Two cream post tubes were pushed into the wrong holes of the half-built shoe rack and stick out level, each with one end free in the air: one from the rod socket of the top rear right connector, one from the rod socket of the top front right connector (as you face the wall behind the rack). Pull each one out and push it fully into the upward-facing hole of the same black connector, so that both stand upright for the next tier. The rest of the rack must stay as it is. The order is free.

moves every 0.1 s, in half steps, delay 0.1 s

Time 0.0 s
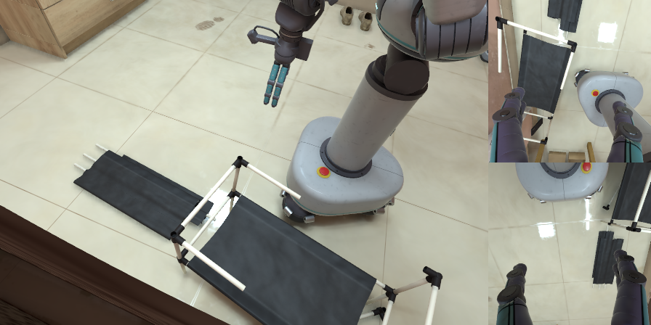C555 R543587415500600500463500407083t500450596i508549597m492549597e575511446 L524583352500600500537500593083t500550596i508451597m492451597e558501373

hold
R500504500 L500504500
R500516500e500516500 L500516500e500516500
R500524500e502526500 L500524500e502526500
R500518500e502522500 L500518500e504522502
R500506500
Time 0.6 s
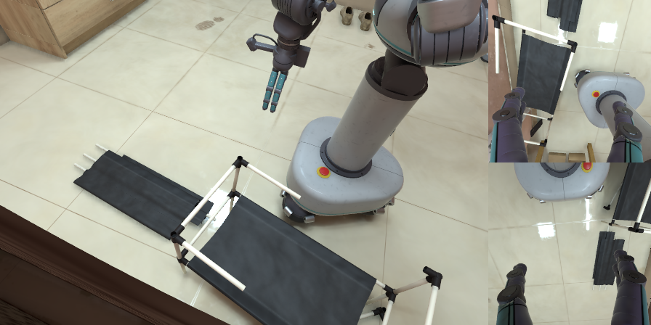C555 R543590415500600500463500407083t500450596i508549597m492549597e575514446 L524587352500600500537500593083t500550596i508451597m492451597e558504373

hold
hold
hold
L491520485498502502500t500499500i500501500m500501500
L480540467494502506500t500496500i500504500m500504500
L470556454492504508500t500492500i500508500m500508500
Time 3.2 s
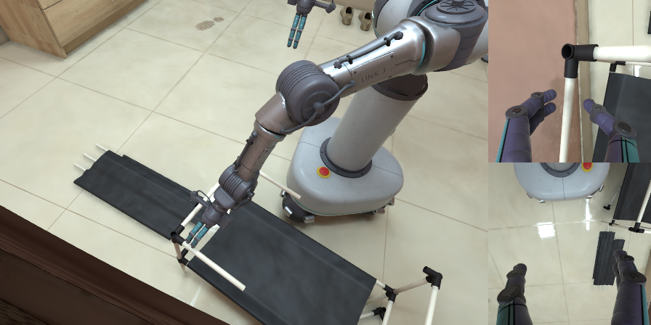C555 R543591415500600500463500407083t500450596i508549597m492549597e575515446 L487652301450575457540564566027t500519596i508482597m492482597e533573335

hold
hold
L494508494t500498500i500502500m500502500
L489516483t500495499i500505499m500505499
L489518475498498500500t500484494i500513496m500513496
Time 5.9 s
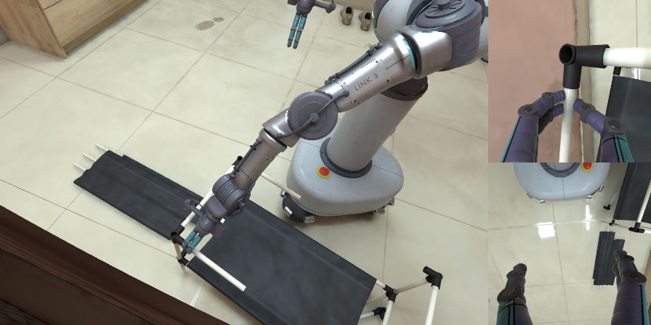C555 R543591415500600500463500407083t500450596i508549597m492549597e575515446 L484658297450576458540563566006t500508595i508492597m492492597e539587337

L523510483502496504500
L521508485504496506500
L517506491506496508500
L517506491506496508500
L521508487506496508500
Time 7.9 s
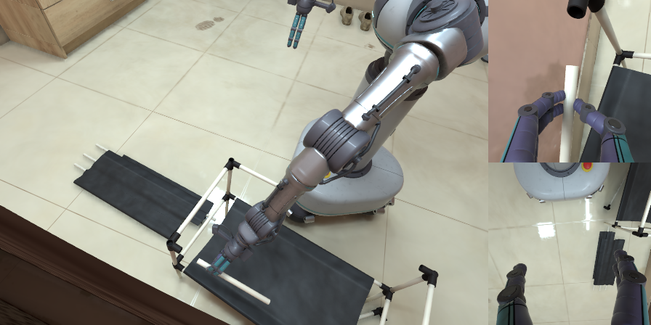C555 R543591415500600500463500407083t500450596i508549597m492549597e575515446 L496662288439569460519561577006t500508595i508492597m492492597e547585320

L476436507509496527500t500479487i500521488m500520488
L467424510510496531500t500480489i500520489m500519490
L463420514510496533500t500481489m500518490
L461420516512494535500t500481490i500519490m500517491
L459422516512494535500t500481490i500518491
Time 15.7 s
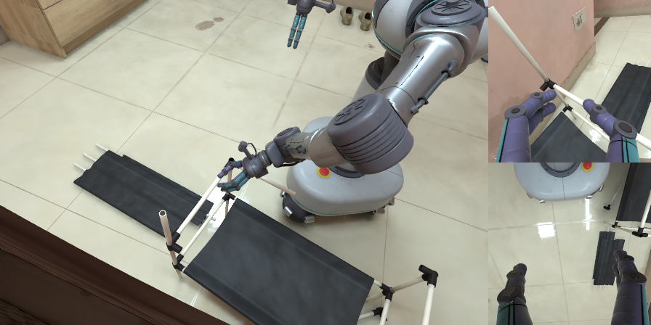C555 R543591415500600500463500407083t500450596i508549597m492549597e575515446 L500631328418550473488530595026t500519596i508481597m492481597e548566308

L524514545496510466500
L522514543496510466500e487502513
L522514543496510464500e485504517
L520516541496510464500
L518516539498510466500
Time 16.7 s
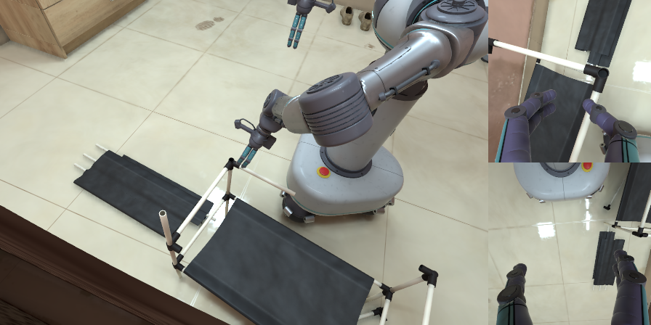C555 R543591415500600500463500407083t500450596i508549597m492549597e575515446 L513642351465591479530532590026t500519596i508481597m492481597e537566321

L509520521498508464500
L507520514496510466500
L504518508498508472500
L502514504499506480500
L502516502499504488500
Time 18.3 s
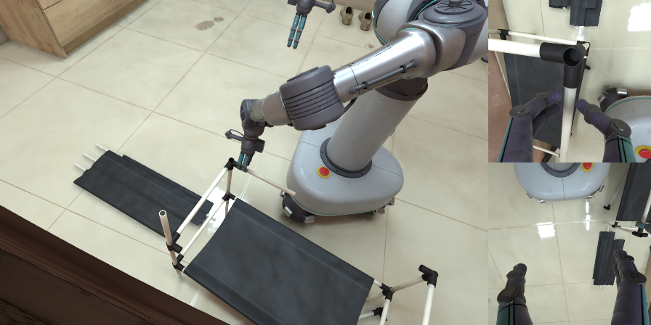C555 R543591415500600500463500407083t500450596i508549597m492549597e575515446 L515656354496597477547522586016t500513595i508487596m492486596e534572331

L498506498m500499501
Lt500503501
L500500500
Lt500498500i500502500m500502500
Lt500495500i500505500m500505500
Lm500505500
Lt500495500i500505500m500505500
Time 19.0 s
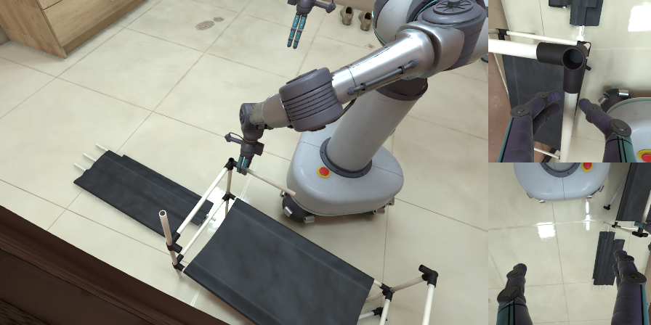C555 R543591415500600500463500407083t500450596i508549597m492549597e575515446 L515657354495597477547522586016t500514596i508487597m492487597e534573331

Lt500495500i500505500m500505500
Lt500499500i500505500m500506500
Lt500493497i500505498m500505498
Lt500481489i500514493m500514493
Lt500471479i500521487m500521487
Lt500470476i500523485m500523485
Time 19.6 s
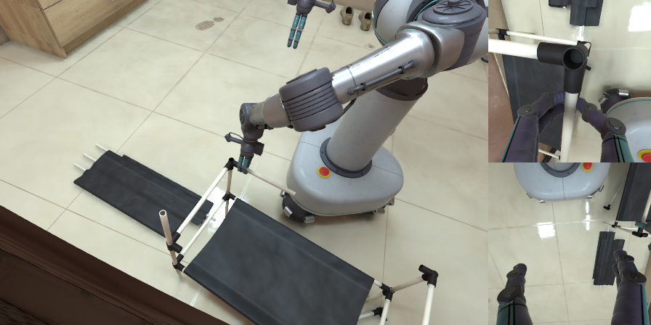C555 R543591415500600500463500407083t500450596i508549597m492549597e575515446 L515657354495597477547522586007t500510596i508492597m492492597e534573331

Lt500471477m500524485
hold
Lt500472478
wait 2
Lt500484491i500513494m500513494
Lt500499500i500501500m500501500
Lt500501500i500499500m500499500
hold
Lt500500499i500499499m500499499
Lt500500499
Lt500504500i500495500m500495500
Lt500505500
hold
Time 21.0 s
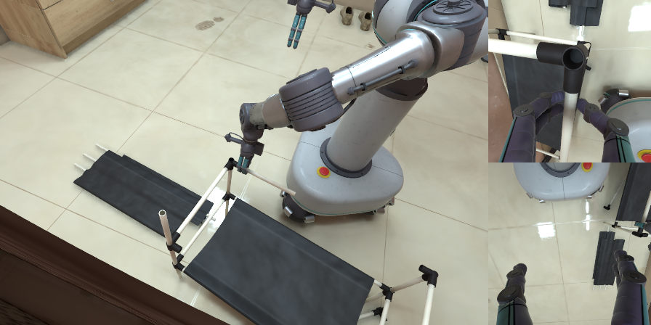C555 R543591415500600500463500407083t500450596i508549597m492549597e575515446 L515657354495597477547522586012t500512596i508489596m492489596e534573331

Lt500502500
hold
Li500499500
L502498500
hold
Lt500497500i500504500m500504500
Lt500495500i500505500m500505500
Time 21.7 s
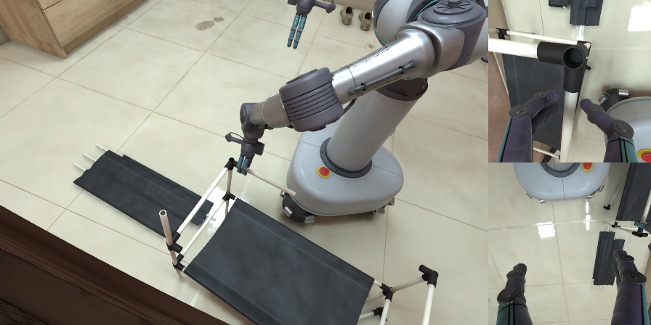C555 R543591415500600500463500407083t500450596i508549597m492549597e575515446 L515657354495597477547522586020t500516596i508485597m492485597e534573331

Lm500505500
Lt500495500i500505500m500505500
Lt500495500i500505500m500505500
Lt500499500i500505500m500506500
Lt500494498i500504498m500505498
Lt500482490i500513493m500514493
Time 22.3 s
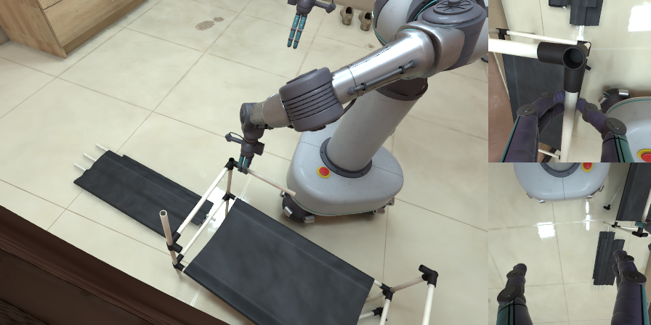C555 R543591415500600500463500407083t500450596i508549597m492549597e575515446 L515657354495597477547522586010t500512597i508491597m492491598e534573331

Lt500472480i500520487m500521486
Lt500471477i500523486m500524485
Lm500524485
Lt500472479i500523486
Lt500473479
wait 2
L504500496
L510502493502502502500
L517504487504504506500
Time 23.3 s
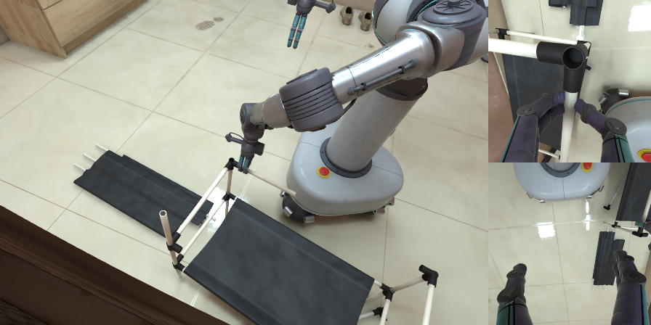C555 R543591415500600500463500407083t500450596i508549597m492549597e575515446 L516657353495597477547522585006t500509595i508492596m492492597e534573331

L519506483504504508500
L519506481506506508500
L521506481508506508500
L521506483508506508500
L521506483506506508500
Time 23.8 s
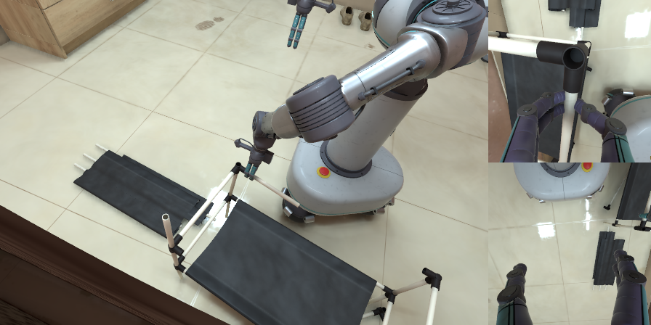C555 R543591415500600500463500407083t500450596i508549597m492549597e575515446 L520658349488598483550521584006t500509595i508492596m492492597e537572324

L521506481506506508500
L523506479506506508500
L523506479508506508500
L523508477508506508500
L523508477506506508500
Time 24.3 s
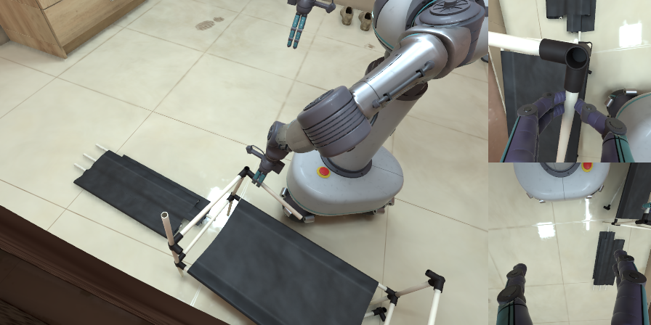C555 R543591415500600500463500407083t500450596i508549597m492549597e575515446 L526660345477597491554520582006t500509595i508493596m492492597e542572316

L525508477506504506500
L525510477506504506500t500473480m500525484
L525510475506504506500
L519506481
L511504489
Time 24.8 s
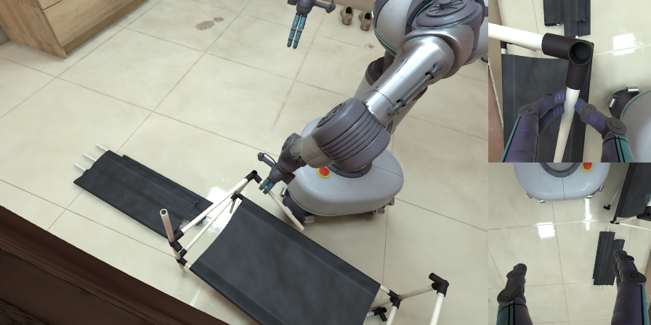C555 R543591415500600500463500407083t500450596i508549597m492549597e575515446 L530661341470596498557519580006t500509595i508493596m492492597e546573312

hold
hold
hold
R500500500 L500500500
hold
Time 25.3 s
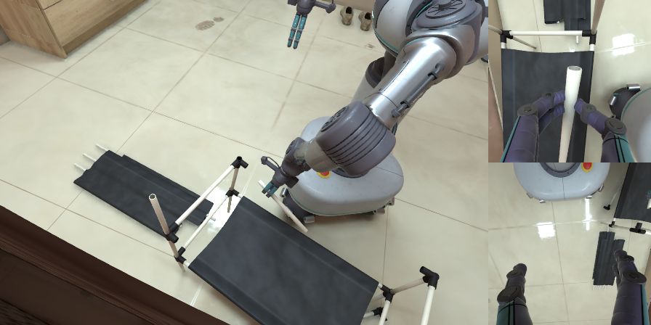C555 R543591415500600500463500407083t500450596i508549597m492549597e575515446 L532661339471596498556519580006t500509595i508492596m492492597e547573311

hold
hold
hold
hold
L500498500
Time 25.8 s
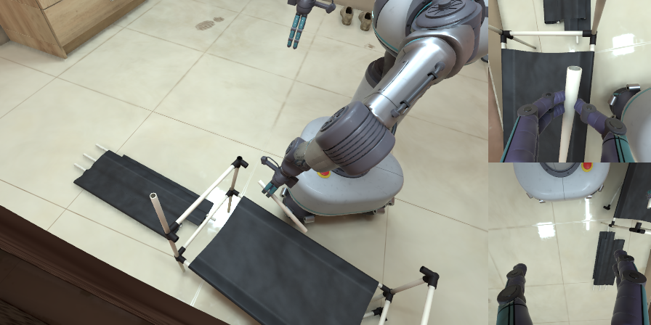C555 R543591415500600500463500407083t500450596i508549597m492549597e575515446 L532661339471596498556519580006t500509595i508492596m492492597e547573311

hold
L500500500
hold
L500498502t500475483i500522487m500524485
L496478504506500506500t500477486i500520489m500522487
L490456507511500515500t500479488i500518490m500520489
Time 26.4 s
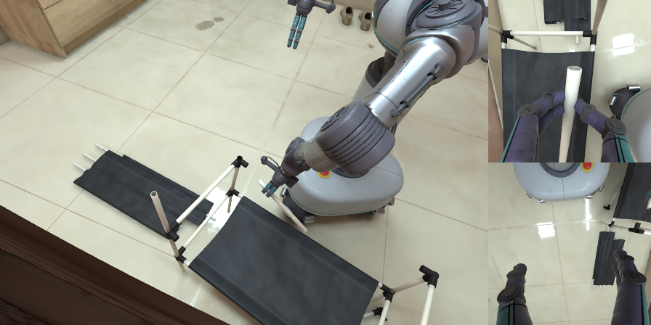C555 R543591415500600500463500407083t500450596i508549597m492549597e575515446 L532661340471596498556519580006t500509595i508492596m492492597e547573311

L481436517515498521500t500480489i500517491m500519490
L475420525519498527500t500481489i500516491m500518490
L470414528522498529500t500481490i500515492m500517491
L468414532522498529500t500482490m500516491
L466418532522498529500
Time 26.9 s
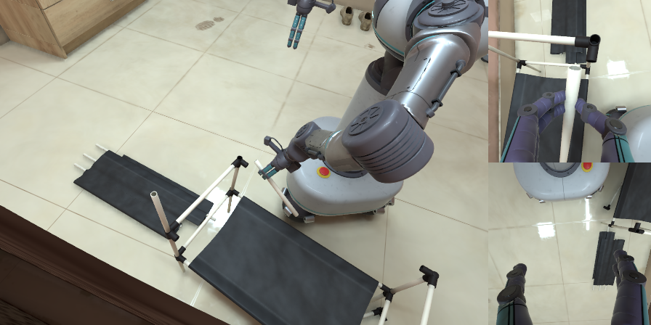C555 R543591415500600500463500407083t500450596i508549597m492549597e575515446 L526643345452587512551517584006t500510595i508492596m492492597e554565303

L466424532523498527500t500482491i500514493
L468430532521498527500m500515492
L470436530520498529500
L474446527522498529500
L477452525522498529500
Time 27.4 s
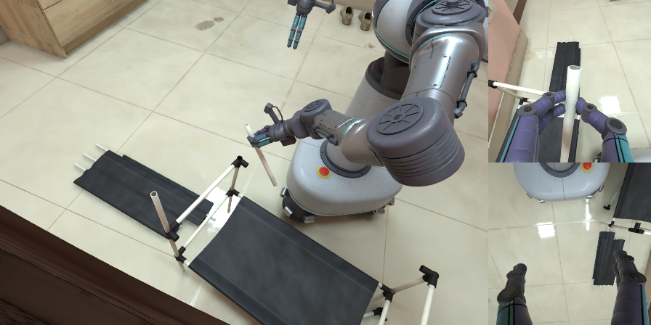C555 R543591415500600500463500407083t500450596i508549597m492549597e575515446 L516622354430566527546512588007t500510596i508492596m492492596e558560300

L483462521520498529500
L487472515521498527500
L493480510523498527500
L500488506522500529500
L506498500520500529500
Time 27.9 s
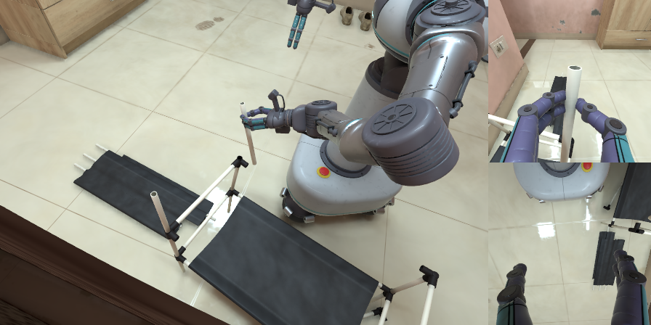C555 R543591415500600500463500407083t500450596i508549597m492549597e575515446 L512612359415538537541505591007t500510596i508492596m492492596e557561301

L512504497521498527500
L514506493519498525500
L512508493515498519500e498524508
L508512496509500513500
L502516500504500506500m500514493
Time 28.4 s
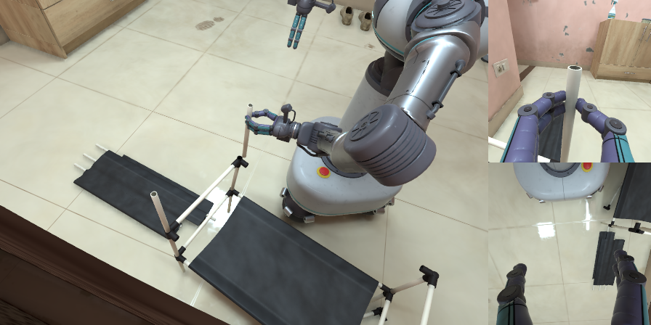C555 R543591415500600500463500407083t500450596i508549597m492549597e575515446 L515613358409509540540497592007t500510596i508492596m492492596e554569304

L498510502502500502500
hold
hold
L496502500
L492504500
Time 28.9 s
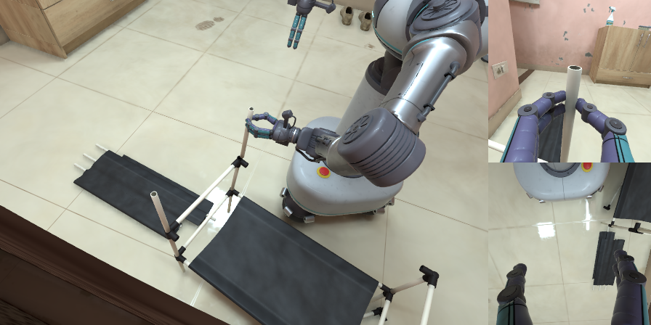C555 R543591415500600500463500407083t500450596i508549597m492549597e575515446 L514615358409506540540497592007t500510596i508492596m492492596e553570305

L492504500
L496504500
hold
hold
hold
L502502502
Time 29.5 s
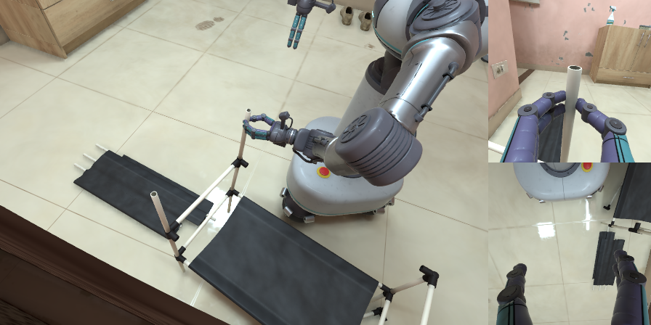C555 R543591415500600500463500407083t500450596i508549597m492549597e575515446 L513616358409506540540497592007t500510596i508492596m492492596e553570306

hold
L500504500
L500504500
L500506500
L500506500
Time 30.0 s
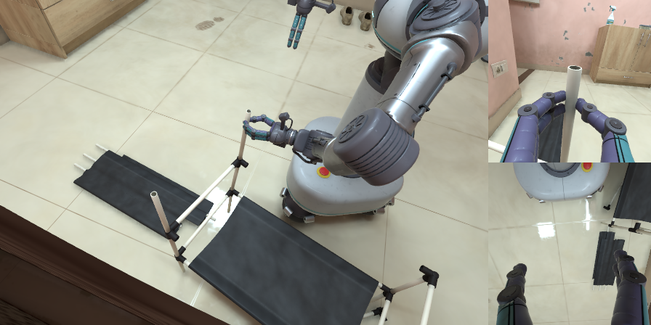C555 R543591415500600500463500407083t500450596i508549597m492549597e575515446 L513617359409506540540497592007t500510596i508492596m492492596e552571306

L500506502
L500506502
hold
hold
hold
L498506500t500475484i500519489m500520489
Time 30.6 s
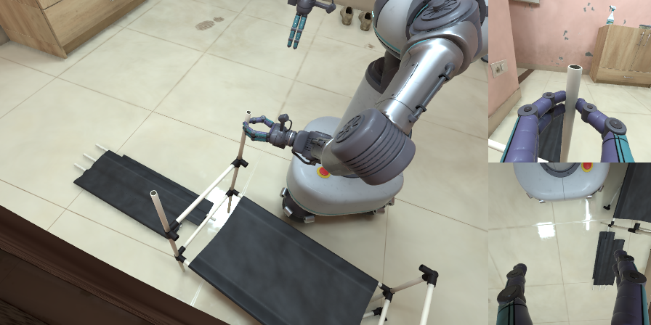C555 R543591415500600500463500407083t500450596i508549597m492549597e575515446 L513618359409506540540497591007t500510596i508492596m492492596e552572307

L498512500t500473481i500521487m500521487
L500516500m500522487
L500516500i500522487
L498516500
L500516500
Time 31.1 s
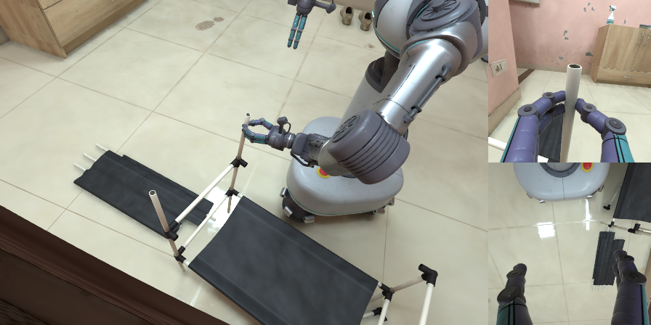C555 R543591415500600500463500407083t500450596i508549597m492549597e575515446 L513621359409505540540497592006t500509595i508492596m492492596e551574308

L500516500
L500514500
L500512500
hold
L500510498
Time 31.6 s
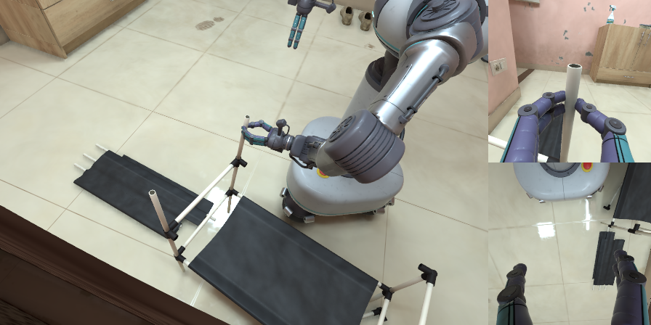C555 R543591415500600500463500407083t500450596i508549597m492549597e575515446 L513622359409505540540497592006t500509595i508492596m492492596e550575309

hold
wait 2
L500504500t500479487i500517491m500517491
L500502500t500492497i500506498m500506498
L500500498t500501500i500499500m500499500
L504498498
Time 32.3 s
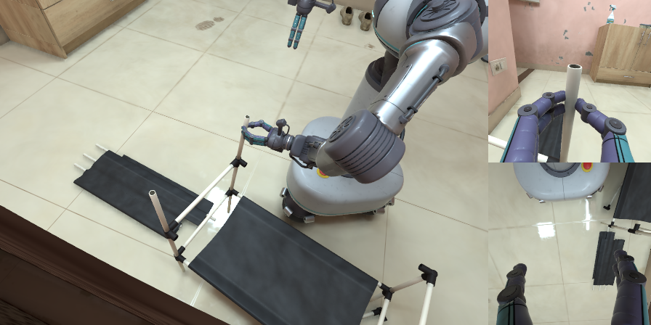C555 R543591415500600500463500407083t500450596i508549597m492549597e575515446 L513622359409506540540497592007t500510596i508492596m492492597e551575309

L510498495i500499500
L521498491t500500499m500499500
L531496488t500502500i500497500m500497500
L539492484498500496500t500507500i500492500m500492500
L543486480493500486500t500510500i500489500m500489500
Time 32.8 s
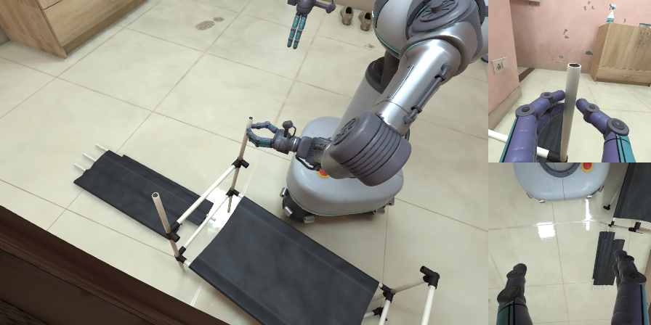C555 R543591415500600500463500407083t500450596i508549597m492549597e575515446 L518621357409507540540497592012t500513596i508489597m492489597e553573306

L543478480489500477500t500512500i500488500m500488500
L539470484489500473500t500509500i500490500m500490500
L533466486489500473500
L525468489491500479500
L516474493493500486500
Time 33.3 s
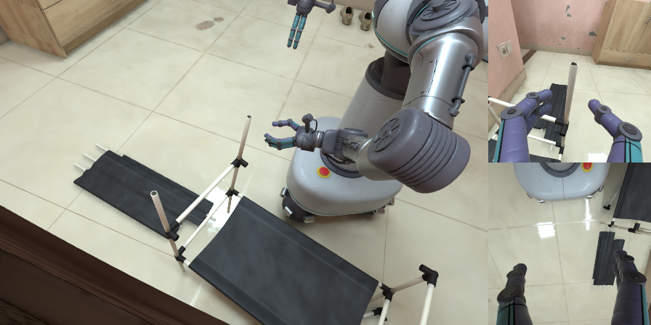C555 R543591415500600500463500407083t500450596i508549597m492549597e575515446 L529614352413530538539497592038t500525596i508476597m492476597e563560297

L508486496
L502494500
hold
hold
hold
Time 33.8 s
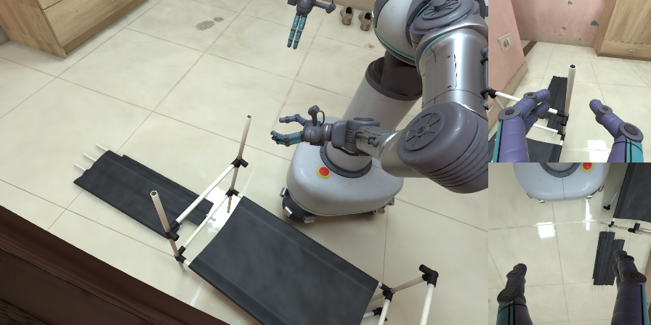C555 R543591415500600500463500407083t500450596i508549597m492549597e575515446 L530612351414535538539497592040t500526596i508475597m492475597e566557296

hold
hold
hold
hold
L500500500
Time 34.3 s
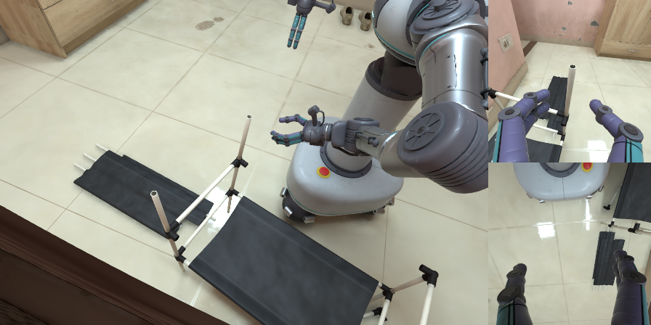C555 R543591415500600500463500407083t500450596i508549597m492549597e575515446 L530612351414535538539497592040t500526596i508475597m492475597e566557296

hold
hold
hold
hold
hold
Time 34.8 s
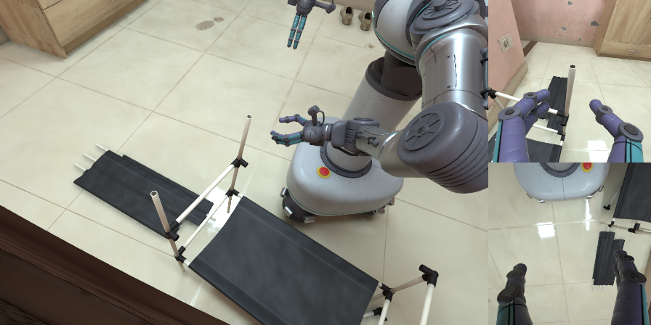C555 R543591415500600500463500407083t500450596i508549597m492549597e575515446 L530612351414535538539497592040t500526596i508475597m492475597e566557296

done
